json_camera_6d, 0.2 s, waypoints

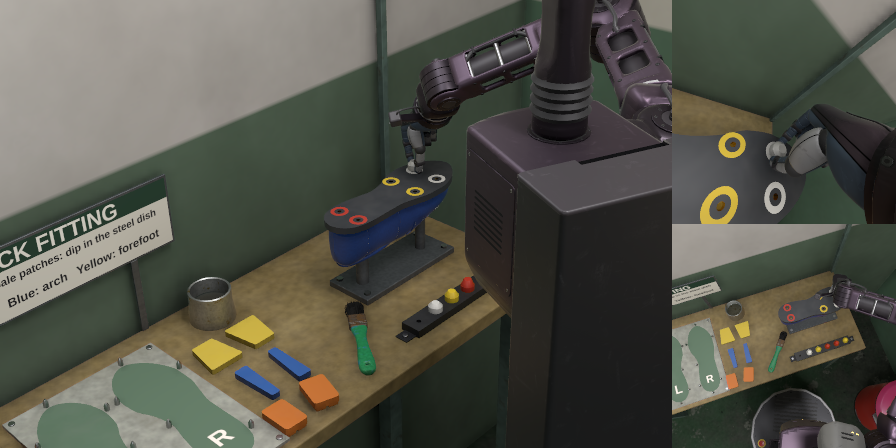R 132 -103 1744, 5 86 50, -28 -47 84, 8, tips 12 24 104, 13 54 106, 6 37 54, -8 33 49, -18 33 44. Base. Camera 959, -5 -86 -50
{"arm": {"position": [0.132, -0.103, 1.744], "rotation": [-0.959, 0.179, -0.221, -0.281, -0.470, 0.837], "gripper": 0.008, "thumb": [0.012, 0.024, 0.104], "index": [0.013, 0.054, 0.106], "middle": [0.006, 0.037, 0.054], "ring": [-0.008, 0.033, 0.049], "little": [-0.018, 0.033, 0.044]}, "base": [0.000, 0.000, 0.000]}

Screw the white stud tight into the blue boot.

{"arm": {"position": [0.132, -0.102, 1.744], "rotation": [-0.975, -0.065, 0.212, 0.215, -0.500, 0.839], "gripper": 0.000, "thumb": [0.014, 0.035, 0.101], "index": [0.015, 0.041, 0.102], "middle": [0.006, 0.037, 0.054], "ring": [-0.008, 0.034, 0.048], "little": [-0.018, 0.033, 0.044]}, "base": [0.000, 0.000, 0.000]}
